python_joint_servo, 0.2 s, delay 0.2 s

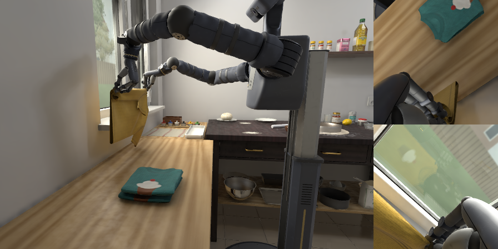R joints 81 49 -69 97 36 -69 48, 692 -278 1202, 37 -17 -91, 93 0 37, 0, tips 15 39 125, 22 52 126, 5 49 125, -12 47 122, -27 49 109. L joints 109 15 -105 61 103 -83 -135, 690 107 1201, 74 1 -67, 67 0 74, 0, tips 15 -40 125, 22 -52 126, 2 -50 125, -13 -47 122, -28 -49 109. Torso joints 800. Base. Camera 275 966 1206, 13 -98 -17, -99 -14 0
right.servo_j([1.407, 0.860, -1.209, 1.691, 0.634, -1.205, 0.831])
right.gripper.move(0.000)
right.move_thumb(0.015, 0.039, 0.125)
right.move_index(0.022, 0.052, 0.126)
right.move_middle(0.005, 0.049, 0.125)
right.move_ring(-0.012, 0.047, 0.122)
right.move_little(-0.027, 0.049, 0.109)
left.servo_j([1.900, 0.263, -1.832, 1.067, 1.794, -1.446, -2.364])
left.gripper.move(0.000)
left.move_thumb(0.015, -0.040, 0.125)
left.move_index(0.022, -0.052, 0.126)
left.move_middle(0.002, -0.050, 0.125)
left.move_ring(-0.013, -0.047, 0.122)
left.move_little(-0.028, -0.049, 0.109)
torso.move(0.800)
base.move(0.000, 0.000, 0.000)

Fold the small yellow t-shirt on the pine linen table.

right.servo_j([1.338, 0.932, -1.237, 1.819, 0.568, -1.199, 0.929])
right.move_thumb(0.020, 0.079, 0.103)
right.move_index(0.018, 0.029, 0.115)
right.move_middle(0.005, 0.040, 0.119)
right.move_little(-0.027, 0.050, 0.109)
left.servo_j([1.889, 0.329, -1.868, 1.245, 1.787, -1.389, -2.261])
left.move_thumb(0.020, -0.079, 0.103)
left.move_index(0.019, -0.028, 0.115)
left.move_middle(0.005, -0.040, 0.119)
left.move_ring(-0.012, -0.048, 0.122)
